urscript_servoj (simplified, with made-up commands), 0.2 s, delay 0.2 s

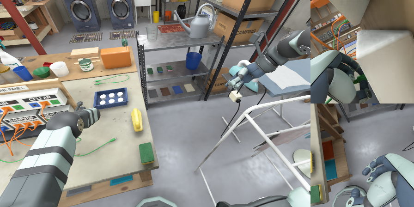R joints 167 43 4 92 34 -60 13, 461 -333 351, -19 80 -57, 59 -37 -72, 20, tips 14 17 91, 14 62 92, 5 37 62, -8 34 55. L joints 89 2 0 51 64 -5 79, 603 458 68, 39 46 -80, 21 -89 -41, 2, tips 10 -29 89, 15 -49 93, 5 -38 53, -8 -36 47. Torso joints 826. Base. Head -8 49. Camera 131 -12 677, 65 -10 -75, -15 -99 0
right: servoj([2.9083, 0.7530, 0.0671, 1.6018, 0.5969, -1.0497, 0.2351])
right: rq_move(193)
right: set_thumb([0.014, 0.017, 0.091])
right: set_index([0.014, 0.062, 0.092])
right: set_middle([0.005, 0.037, 0.062])
right: set_ring([-0.008, 0.034, 0.055])
left: servoj([1.5538, 0.0262, -0.0015, 0.8879, 1.1204, -0.0794, 1.3828])
left: rq_move(248)
left: set_thumb([0.010, -0.029, 0.089])
left: set_index([0.015, -0.049, 0.093])
left: set_middle([0.005, -0.038, 0.053])
left: set_ring([-0.008, -0.036, 0.047])
set_torso([0.826])
set_base([0.000, 0.000, 0.0000])
set_head([-0.1465, 0.8495])

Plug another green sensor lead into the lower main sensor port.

right: servoj([2.9106, 0.7536, 0.0658, 1.6031, 0.5977, -1.0497, 0.2344])
right: rq_move(192)
right: set_thumb([0.014, 0.017, 0.090])
right: set_index([0.013, 0.062, 0.092])
right: set_ring([-0.009, 0.034, 0.056])
left: servoj([1.5496, 0.0242, -0.0026, 0.8820, 1.1183, -0.0831, 1.3807])
left: rq_move(236)
left: set_thumb([0.010, -0.025, 0.089])
left: set_index([0.015, -0.051, 0.092])
left: set_ring([-0.008, -0.035, 0.048])
set_base([0.000, 0.000, 0.0006])
